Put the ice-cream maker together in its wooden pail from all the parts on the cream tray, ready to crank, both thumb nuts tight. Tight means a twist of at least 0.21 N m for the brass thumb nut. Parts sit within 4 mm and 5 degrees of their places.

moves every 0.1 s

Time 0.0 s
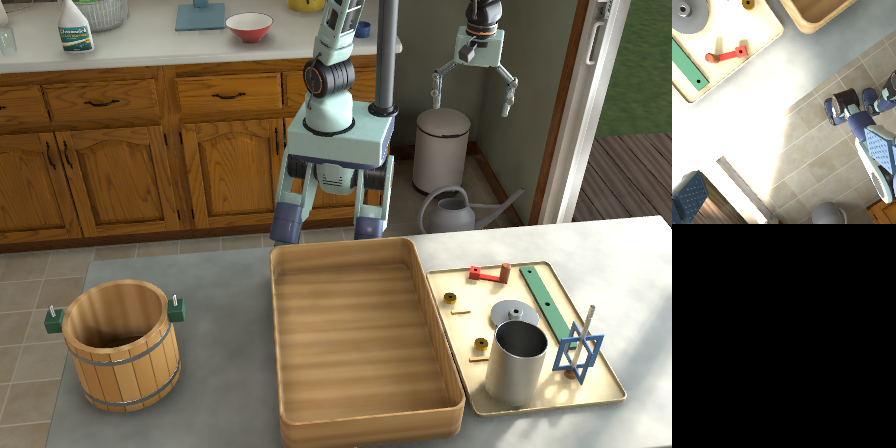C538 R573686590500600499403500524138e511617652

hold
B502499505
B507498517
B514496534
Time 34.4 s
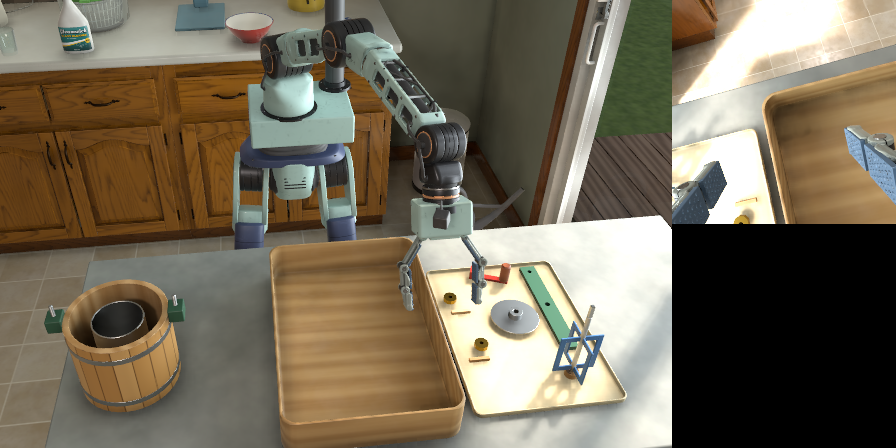C538 R547715468505591458401499487112e504640576

B500538500
B499539500
B499539501
B500539501
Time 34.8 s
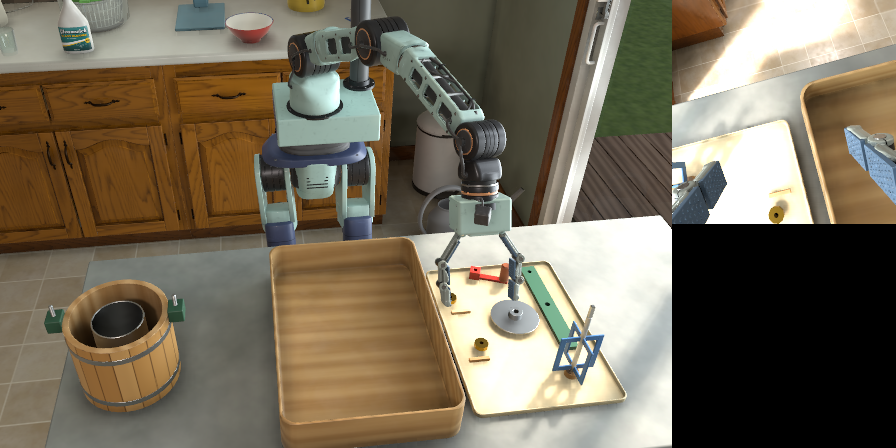C538 R564715471505591458401500486112e521640578

B500539500
B500538500
B500537500
B500537500
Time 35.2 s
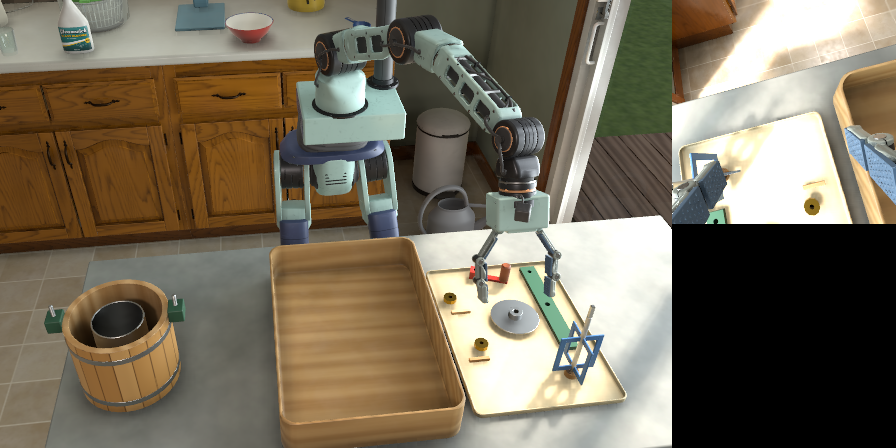C538 R581715473505591458401499486112e538640580

B500535500
B500534501
B499532501
B499532500
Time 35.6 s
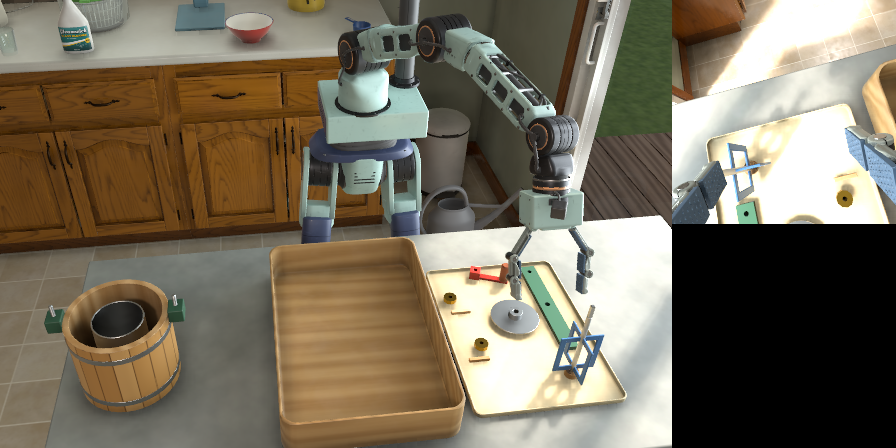C538 R596715475505591458401499486112e553640583

B500530500
B500527500
B500525500
B500523500
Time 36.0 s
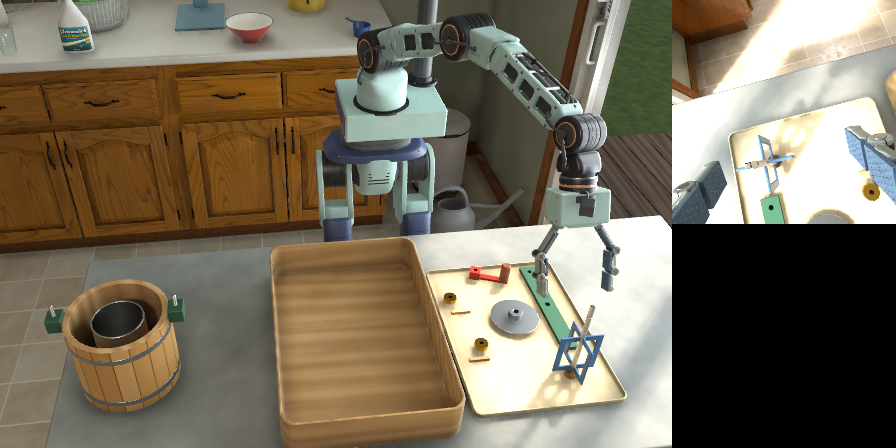C538 R608715476505591458401499486112e565640584

B500520501
B500518501
B500515500
B500513500
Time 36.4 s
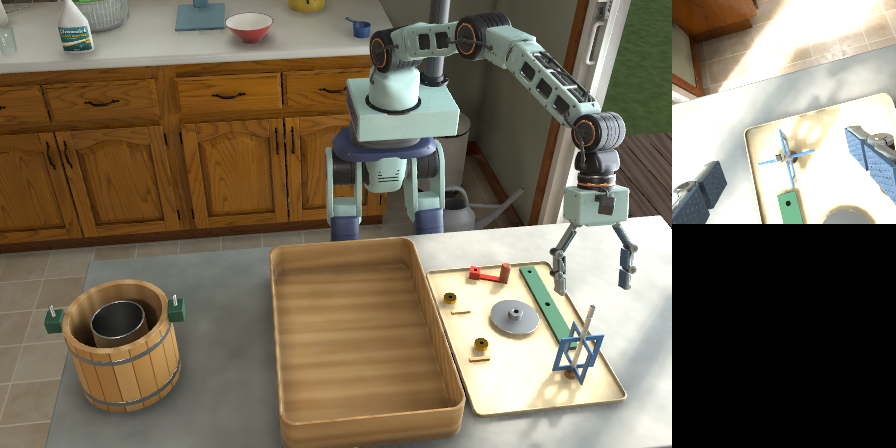C538 R615715478505591458401499486112e573640585

B500510500
B500507500
hold
B500501500
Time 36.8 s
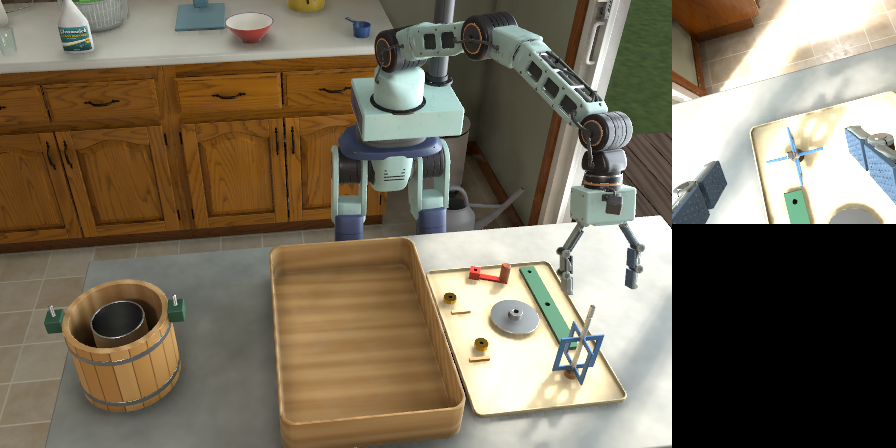C538 R618715478505591458401499486112e576640586

hold
hold
R500505499500500500460
R499511498500500500460
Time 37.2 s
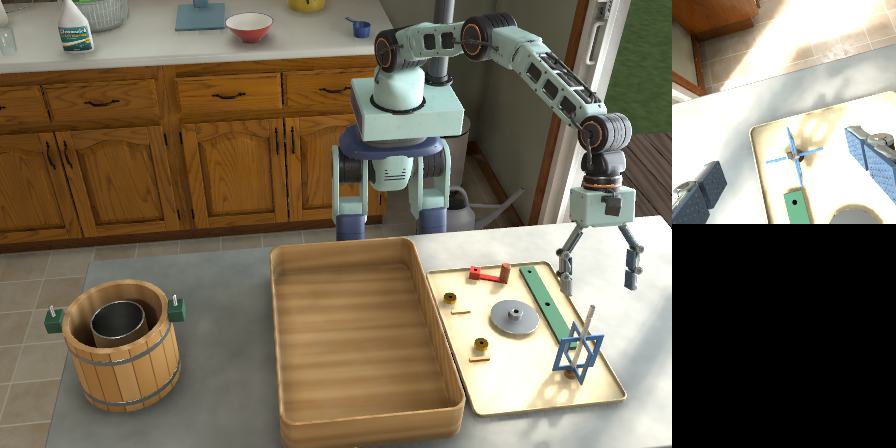C538 R618716478505591458401499486110e577641586

R499517498500500500460
R499520498500500500460
R499519499500500500460
R500516499500500500460
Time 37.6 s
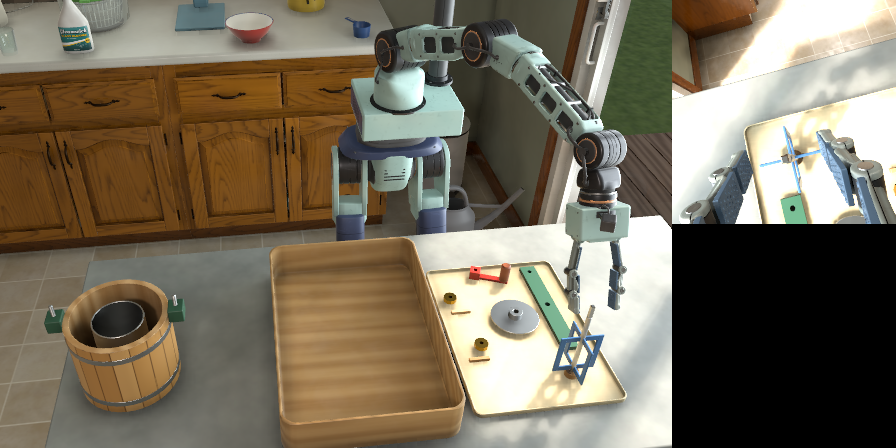C538 R617724477505591458401499486058e577644584

R500511500500500500466
R500507500
hold
hold
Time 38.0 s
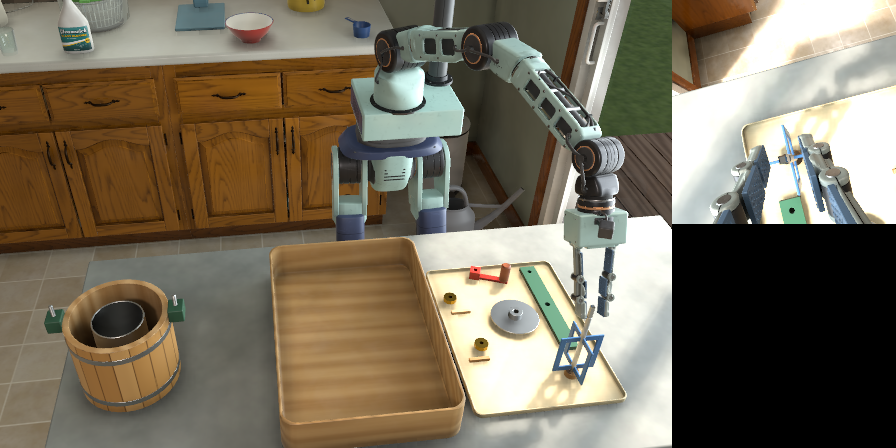C538 R617727477505591458401499486032e577645584

hold
R500500500500500500468
hold
hold
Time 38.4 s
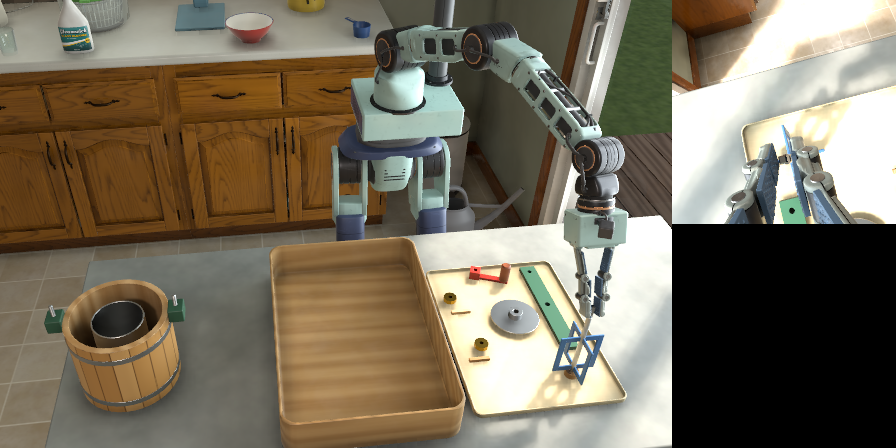C538 R617727477505591458401499486008e577645584

hold
hold
hold
R500496500
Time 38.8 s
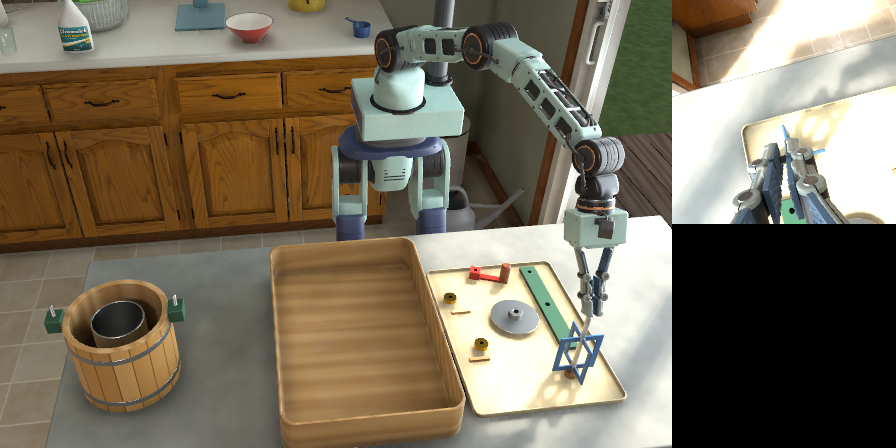C538 R617727477505591458401499486006e577645584

R500488500
R495477501
R486468502
R474467502
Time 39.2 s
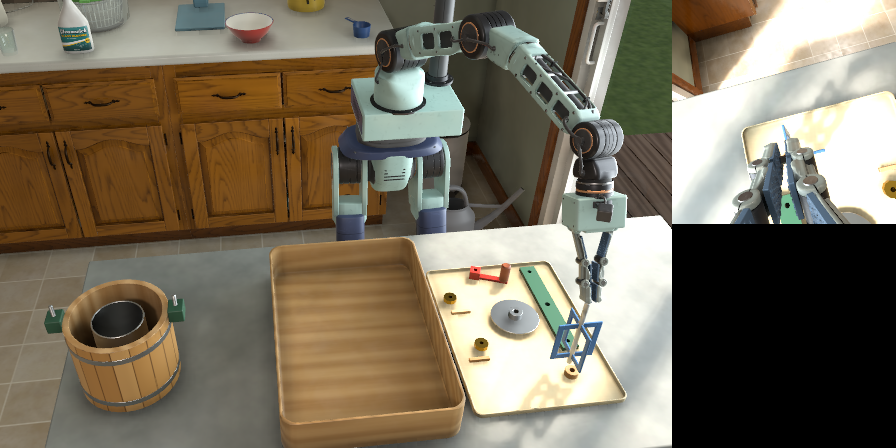C538 R615718477505591458401499486006e575640585

R463474502
R454480502
R450482503
R449482504
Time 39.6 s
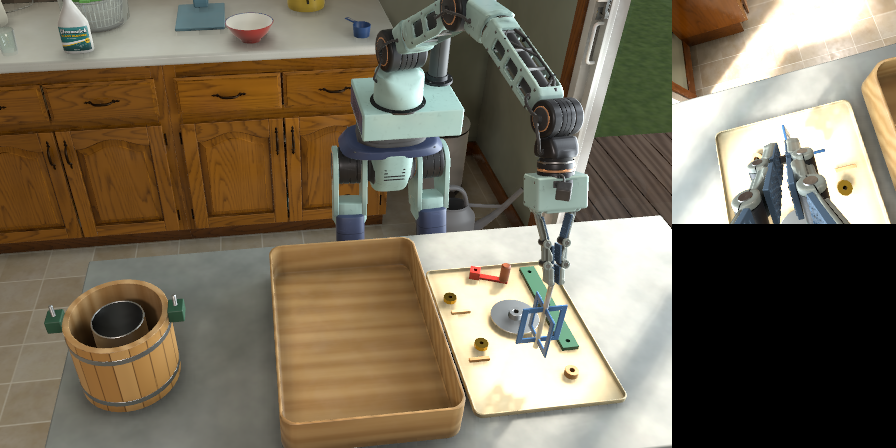C538 R593708479505591458401499486006e564626589

R449483504
R450484503500500500500
R449484503
R450483504
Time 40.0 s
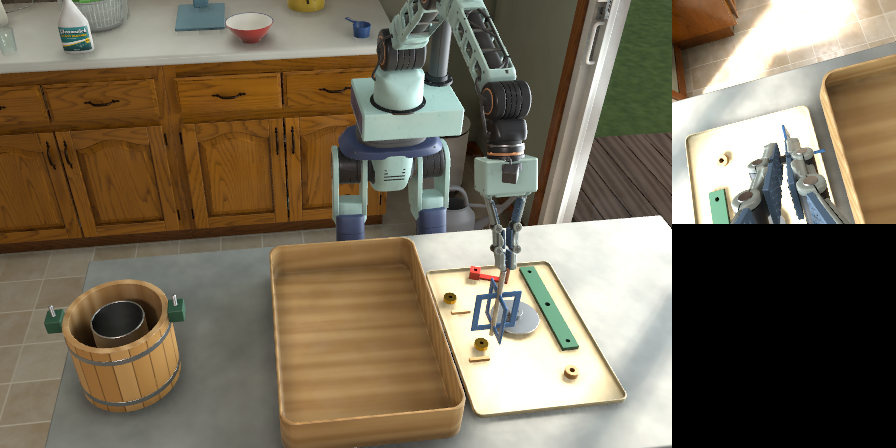C538 R571700481506590458401500486006e552617594

R450484504
R449484503
R450485503
R449485503
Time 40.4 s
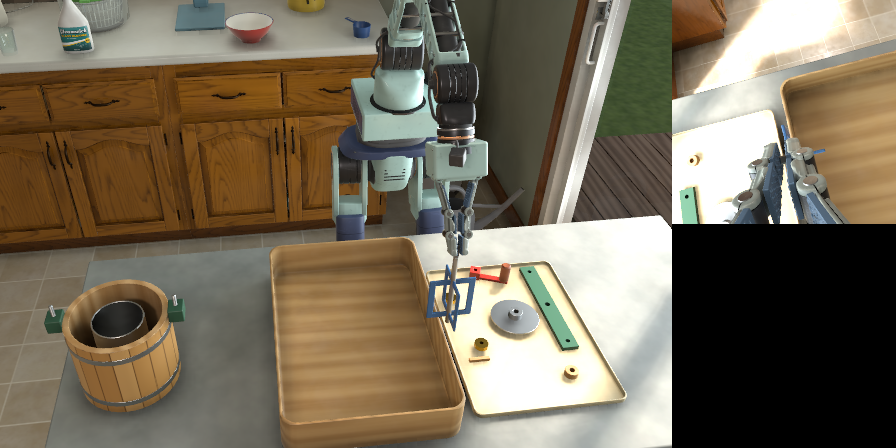C538 R548694483506591458401500486006e541612597

R449485503
R449485503
R450485504
R450484503
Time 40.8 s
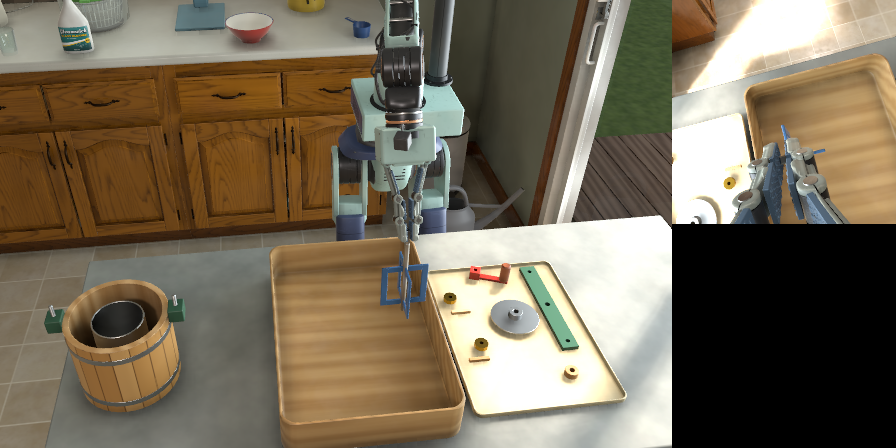C538 R526687484506591458401500486006e531610600

R449484503
R448485503
R449485503
R450485503
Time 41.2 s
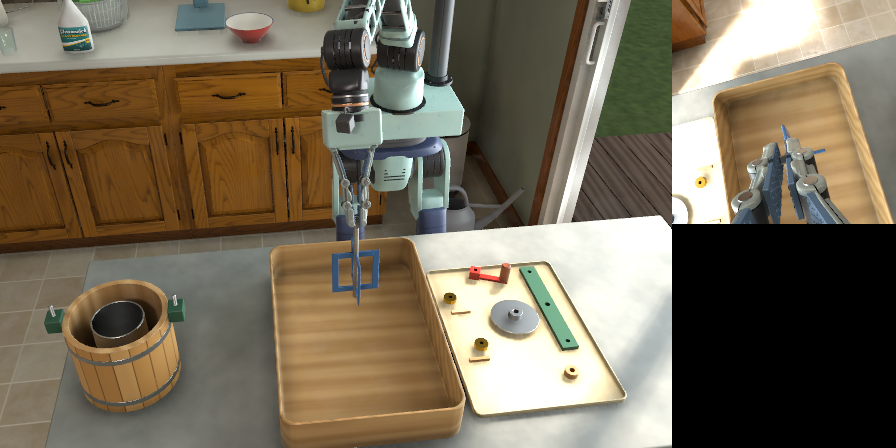C538 R506681486506591458401500486006e521612601

R450485503
R449485503
R450485503
R454487503
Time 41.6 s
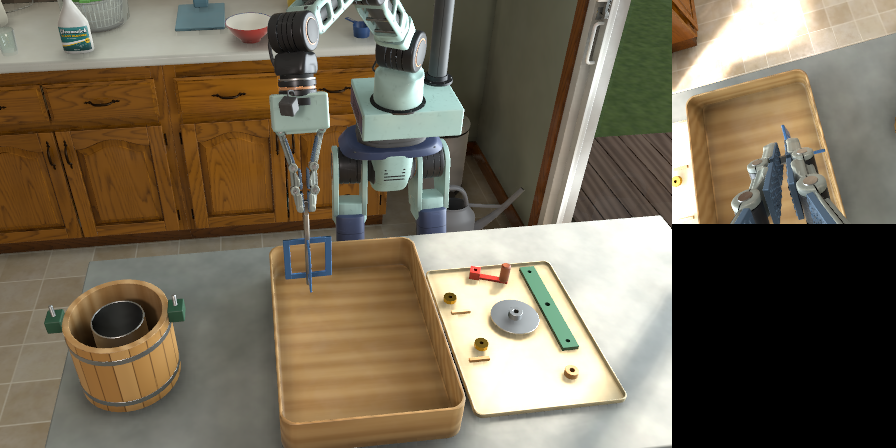C538 R481674488506591458401500486006e511617599

R459488503
R468491502
R480494501
R490497500
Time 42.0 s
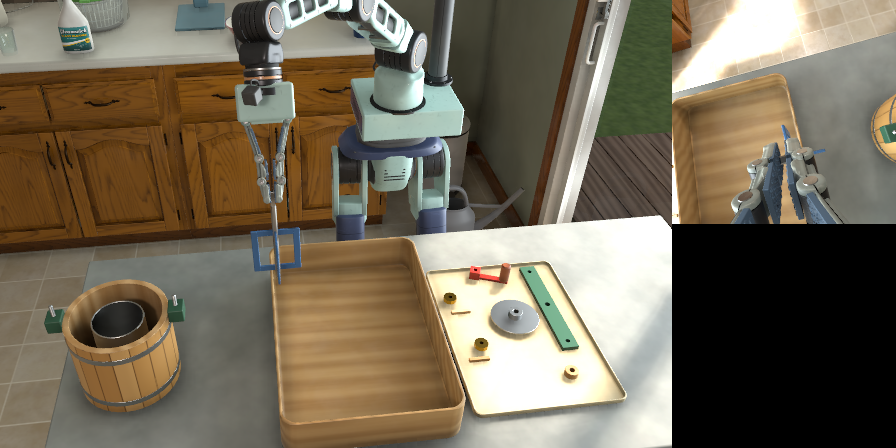C538 R469670489505591458401500486006e504624595

hold
hold
hold
R500499501500500499500
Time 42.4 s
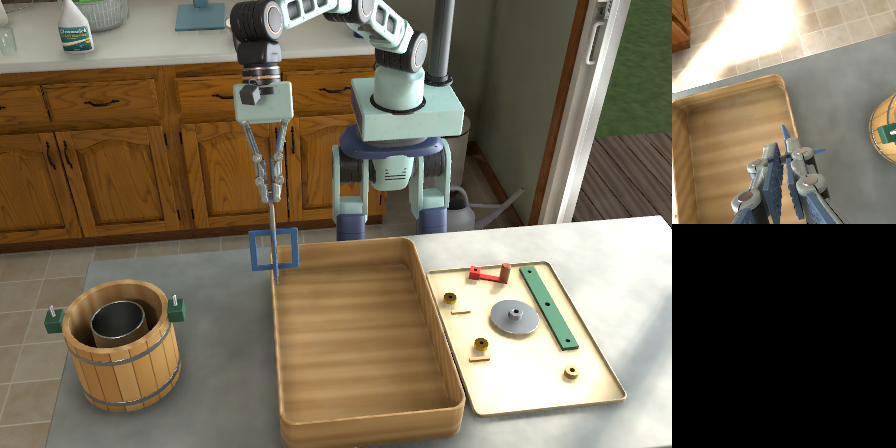C538 R468670489505591458401499486006e504625595

B500498500
B500494500
B500490500
B500486500
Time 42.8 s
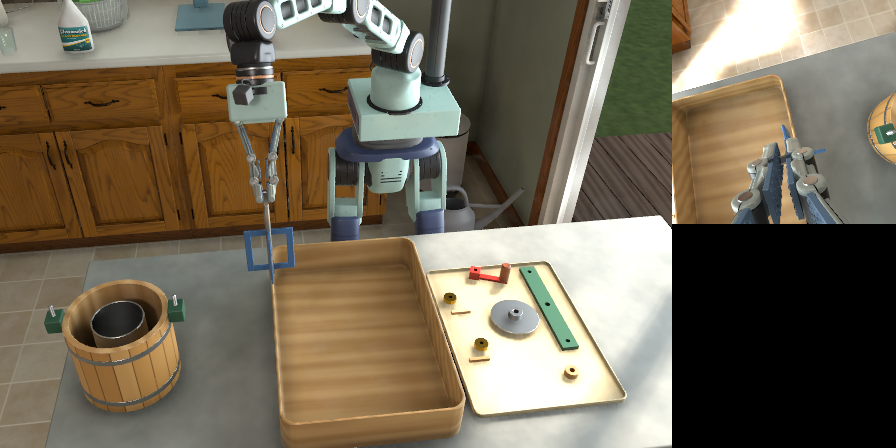C538 R465670489506591458401500486006e501625595

B500482500
B500479500
B500476500
B500473500
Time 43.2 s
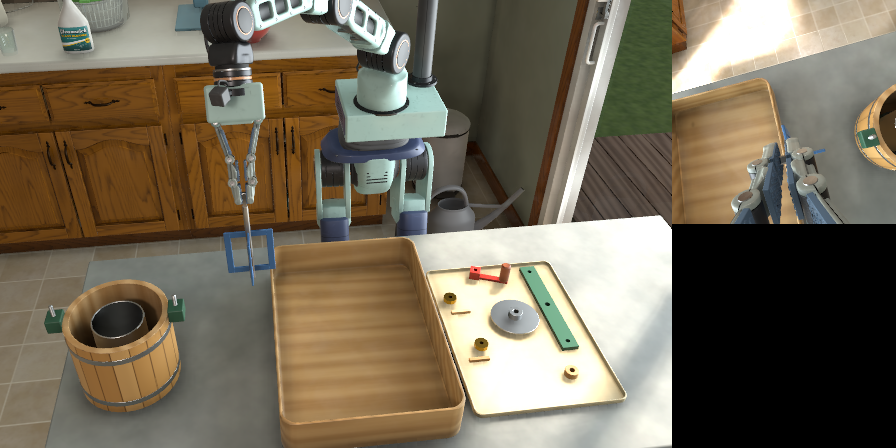C538 R456670487506591458401500486006e492625593

B500470501
B500467501
B501466500
B501464500
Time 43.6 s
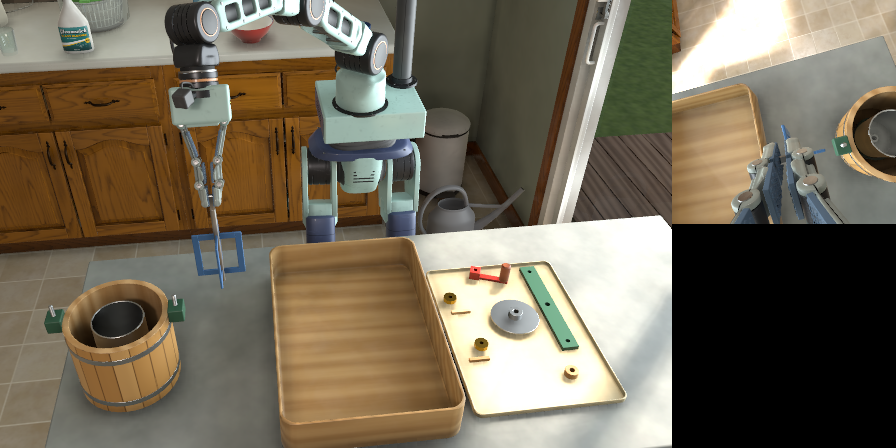C538 R441670485506591458401500486006e478625591

B500463500
B500463500
R500499500 B500463500
B500463501
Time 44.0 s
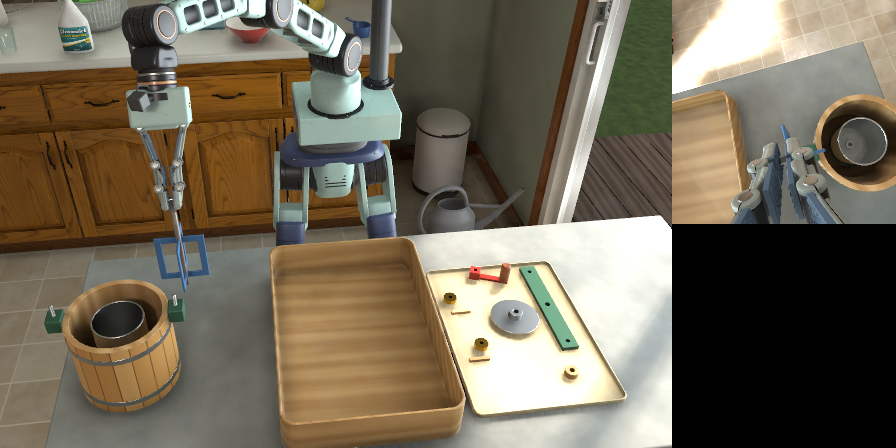C538 R427670483506591458401500486006e462625589

B500463501
B500465500
B500466500
B500468500
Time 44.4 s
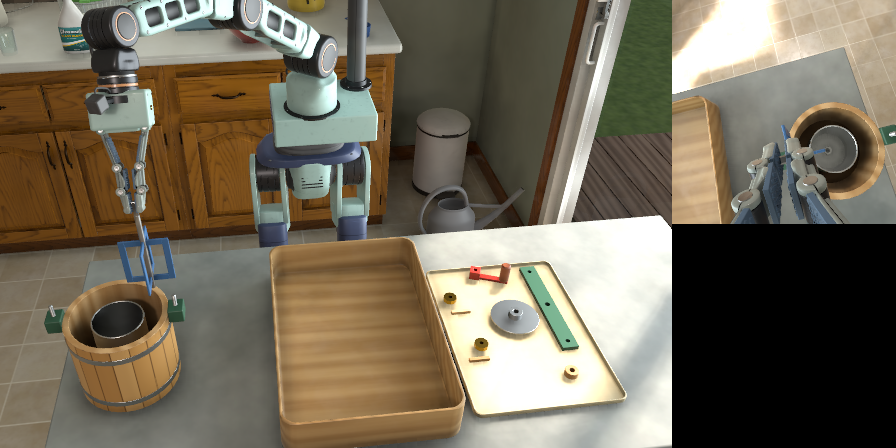C538 R412670481506591458401500486006e446626587

B500470500
B500473500
B501476501
B501480501
